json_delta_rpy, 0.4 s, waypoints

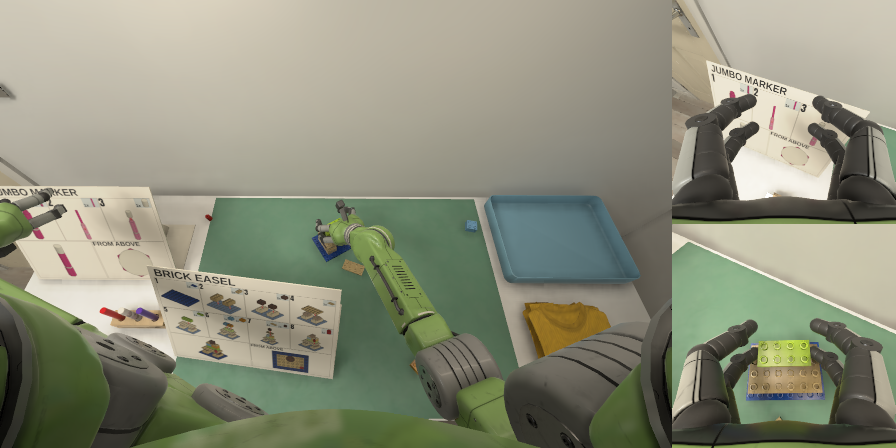R 559 13 86, 64 38 -67, 52 -86 0, 57, tips 19 -37 147, 18 37 146, -18 37 146, -18 -38 146. L 436 621 356, 77 28 -57, 34 -94 0, 62, tips 18 39 147, 18 -39 147, -18 -39 147, -18 39 147. Base. Head 0 60. Camera 99 2 872, 50 0 -87, 0 -100 0

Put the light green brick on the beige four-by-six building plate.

{"right": {"position": {"x": -0.2, "y": -0.1, "z": -2.7}, "rotation": {"roll": -0.1, "pitch": 0.0, "yaw": 0.6}, "grip": 0.47, "thumb": {"thumb_x": 0.0, "thumb_y": -0.1, "thumb_z": -0.9}, "index": {"index_x": 0.0, "index_y": 1.7, "index_z": 0.5}, "middle": {"middle_x": 0.0, "middle_y": -8.4, "middle_z": -0.6}, "ring": {"ring_x": 0.0, "ring_y": 10.4, "ring_z": -0.9}}, "left": {"position": {"x": 0.6, "y": 0.0, "z": -0.3}, "rotation": {"roll": 0.1, "pitch": 0.0, "yaw": 0.0}, "thumb": {"thumb_x": 0.0, "thumb_y": 0.5, "thumb_z": -0.4}, "index": {"index_x": 0.0, "index_y": -0.2, "index_z": 0.0}, "middle": {"middle_x": 0.0, "middle_y": -0.2, "middle_z": 0.0}, "ring": {"ring_x": 0.0, "ring_y": 0.2, "ring_z": 0.0}}, "base": {"forward": 0.3, "left": -0.2, "turn_left": 0.0}}
